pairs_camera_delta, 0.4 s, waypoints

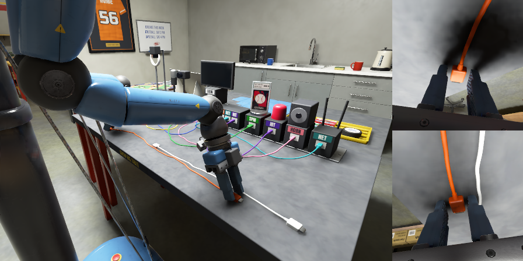R 98 161 534, 30 95 7, 71 -27 64, 30. L -416 -20 974, -41 81 42, -18 38 -91, 30. Base. Camera 377, -1 -92 -39

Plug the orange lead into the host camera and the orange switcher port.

R: position x=+0 y=+2 z=+0 rotation rx=+0.0 ry=+0.0 rz=-0.1 | L: position x=+0 y=+2 z=+1 rotation rx=+0.0 ry=-0.4 rz=-0.2 | base forward=+0 left=+0 turn_left=+0.0
